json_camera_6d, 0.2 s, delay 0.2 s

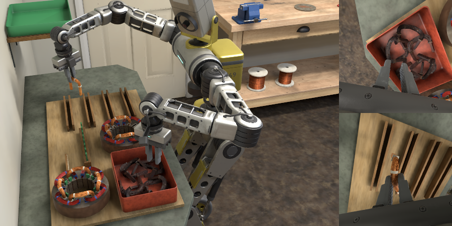R -425 -150 1775, 8 79 61, 69 -49 53, 12. L -52 150 1344, 1 84 55, -87 -26 42, 21. Base. Camera 1028, -1 -84 -54
{"right": {"position": [-0.425, -0.150, 1.775], "rotation": [-0.718, -0.380, 0.583, 0.691, -0.488, 0.533], "gripper": 0.012}, "left": {"position": [-0.052, 0.150, 1.344], "rotation": [-0.489, 0.483, -0.726, -0.872, -0.257, 0.417], "gripper": 0.021}, "base": [0.000, 0.000, 0.000]}

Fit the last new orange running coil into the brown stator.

{"right": {"position": [-0.352, -0.124, 1.733], "rotation": [-0.989, -0.068, 0.129, 0.143, -0.634, 0.760], "gripper": 0.000}, "left": {"position": [-0.052, 0.150, 1.344], "rotation": [-0.489, 0.482, -0.727, -0.872, -0.257, 0.417], "gripper": 0.021}, "base": [0.000, 0.000, 0.000]}
